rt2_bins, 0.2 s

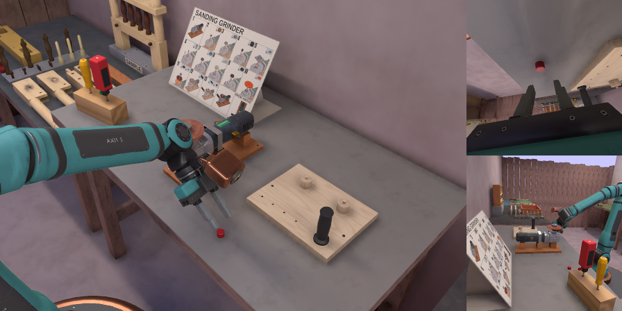R 448 140 60, 43 -54 -73, 79 62 0, 38. Base. Camera 341 -538 810, 16 76 -63, 98 -20 0

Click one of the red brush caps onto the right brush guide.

0 128 128 127 127 128 128 168 128 128 128
